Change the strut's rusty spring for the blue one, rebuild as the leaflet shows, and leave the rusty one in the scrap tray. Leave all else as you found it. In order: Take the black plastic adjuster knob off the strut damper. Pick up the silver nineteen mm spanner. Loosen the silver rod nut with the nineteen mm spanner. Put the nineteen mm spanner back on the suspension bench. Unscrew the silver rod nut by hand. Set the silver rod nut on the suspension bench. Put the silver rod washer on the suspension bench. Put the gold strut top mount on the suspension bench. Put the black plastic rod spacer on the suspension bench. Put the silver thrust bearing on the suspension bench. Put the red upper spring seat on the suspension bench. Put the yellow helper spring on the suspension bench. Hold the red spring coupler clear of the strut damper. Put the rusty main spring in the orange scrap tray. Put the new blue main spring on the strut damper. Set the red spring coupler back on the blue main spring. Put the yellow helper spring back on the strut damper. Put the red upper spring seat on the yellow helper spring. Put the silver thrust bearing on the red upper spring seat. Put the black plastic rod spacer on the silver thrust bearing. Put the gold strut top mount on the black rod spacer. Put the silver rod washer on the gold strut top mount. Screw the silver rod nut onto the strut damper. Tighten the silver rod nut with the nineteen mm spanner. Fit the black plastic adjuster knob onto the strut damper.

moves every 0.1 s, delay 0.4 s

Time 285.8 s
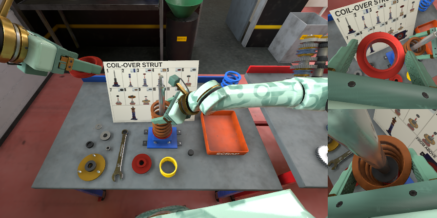C553 R496609326436571530542500591080e602558301 L452556326541571558582500443081e372523252 E490553

R500463500
R501451499
R500444499
R500440499
R500439499
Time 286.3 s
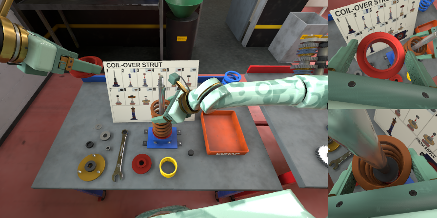C553 R496606326436571529543501591080e602556302 L452556326540571558582500443081e372523252 E490553

R500439499e499462502
R499438499e498462501 Le500496499
R499439499e498463499
R500439499e497464497
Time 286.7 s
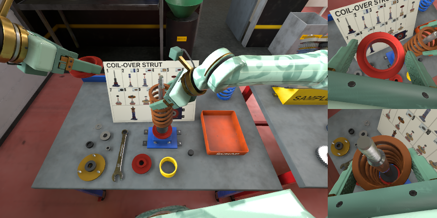C553 R496585326436571529542501591080e603544304 L452556326541571558582500443081e372523252 E490553

R500438499
R500438499
R501441499
R503450499501500501500
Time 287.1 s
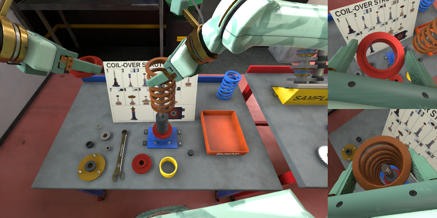C553 R496561326436571529542501591080e603529304 L452556326541570558582500443081e372522252 E490553

R508463499
R519481498
R530496497501501500500
R541510496
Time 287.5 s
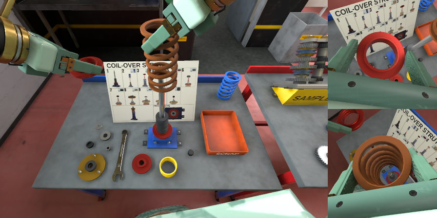C553 R496537326436572529542500591080e601516303 L452556327541571558582500443081e372522252 E490553

R547519496500501500500
R546528497
R543535497500502500500
R539539498
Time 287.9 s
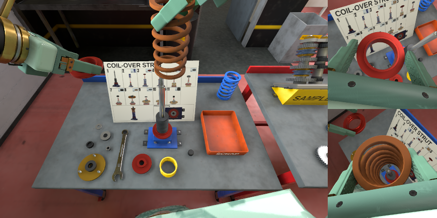C553 R503529326436571530543500590080e606514298 L452556327541571558582500443081e372522252 E490553

R538541498499502500500
R536542498
R535543498500502500500
R534543498
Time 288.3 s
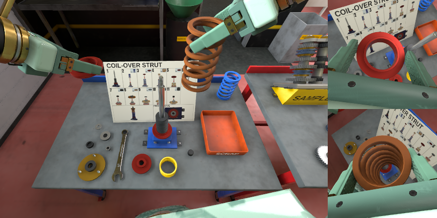C553 R522541325437571532544500590080e622525286 L452556327541571558582500443081e372522252 E490553

R533544498500501499500
R533544498500502499500
R533544498
R533544498e505503477
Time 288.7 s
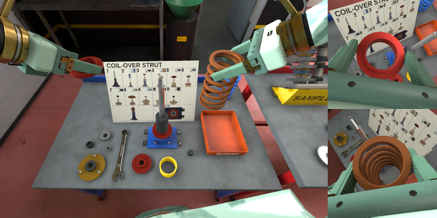C553 R539562325437570533547500589080e634535265 L452556327541571558582500443081e372522252 E490553

R532544498500501500500e504503481
R531544499500502500500e503503487
R530543499
R523541498
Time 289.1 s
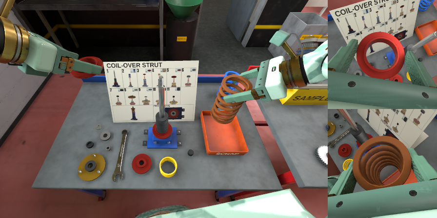C553 R551580324438571534548500588080e637536255 L452556327541571558582500443081e372522252 E490553

R516538498
R507532499
R502525499
R500513498
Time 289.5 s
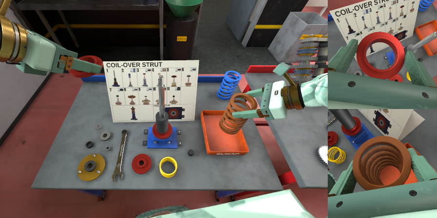C553 R564599324438570535549500587080e638536249 L452555326541570558582500443081e372522252 E490553

hold
hold
R500496499500501500500
R500497499
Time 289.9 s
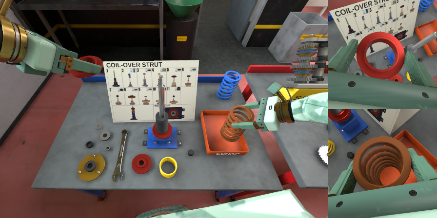C553 R568615324439571535550500587080e637538253 L452555326540571558582500443081e372522252 E490553

R500497499500500500500
hold
R500497499
hold
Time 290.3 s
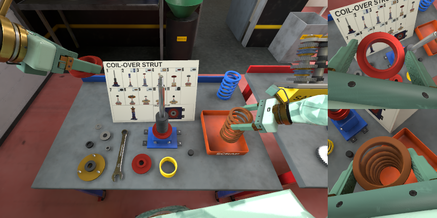C553 R568615324439571536551500586080e637538253 L452555326540571558582500443081e372522252 E490553

hold
R499497498
hold
hold
hold
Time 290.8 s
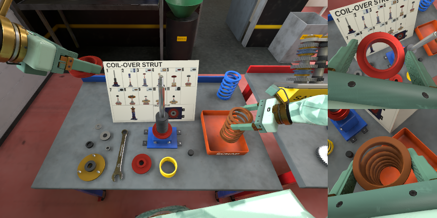C553 R568615324439571535550500586080e637538253 L452555326540571558582500443081e372522252 E490553

R500506499
R500516499
R500522499
R501522499
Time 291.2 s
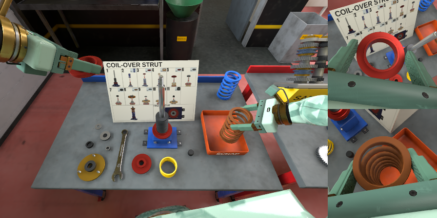C553 R568615324439571535550500586080e637538253 L452555326540571558582500443081e372522252 E490553

R501516499
R501509498
R501505499
R501505499
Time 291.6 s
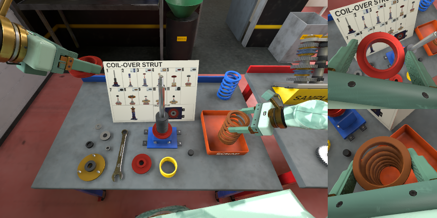C553 R568623324439571535550500586080e636541258 L452555326540571558582500443081e372522252 E490553

hold
hold
R500502499
hold
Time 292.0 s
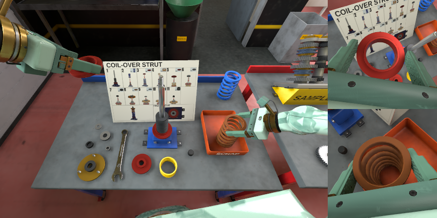C553 R568628324439571536550500586080e635542260 L452555326540571558582500443081e372522252 E490553

R501497499500500500500
hold
hold
R499497500
hold
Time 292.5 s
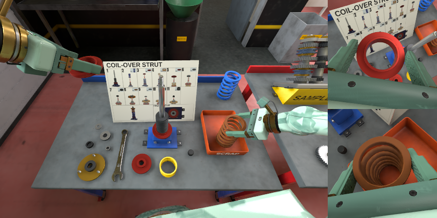C553 R568628324439571536550500586080e635542260 L452555326541571558582500443081e372522252 E490553

R499499500500500500530
hold
hold
hold
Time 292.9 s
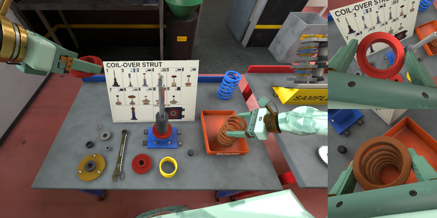C553 R568628324439571536550500586080e635542260 L452555326540571558582500443081e372522252 E490553

R502499498
R506493495
R511483492
R517471490
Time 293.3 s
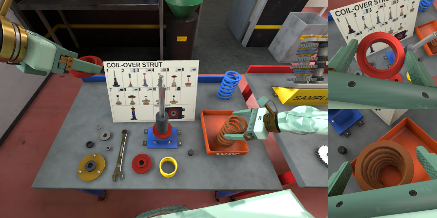C553 R568628324439571536550500586110e635542260 L452555326541571558582500443081e372522252 E490553

R521466491
R520471500500502500500
R518479513500505500500
R517489530500508500500
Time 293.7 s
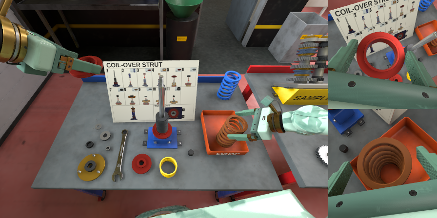C553 R571623322439571536550500586110e637538253 L452555326541571558582500443081e372522252 E490553

R517495543500511500500
R517498550500512501500
R518498552500513500500
R518498552501513500500
